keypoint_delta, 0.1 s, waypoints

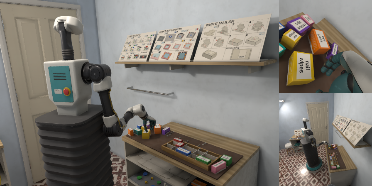R 40 604 1447, 3 100 1, 68 -3 73, 39, tips 15 20 124, 24 74 126, 7 74 126, -10 40 66, -22 39 60. Base. Camera 699, -1 21 98, 100 6 0

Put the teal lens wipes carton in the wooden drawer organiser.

R498500498503500504503499504t500499501i500500500m500501500r500500500l500500500 B499534511
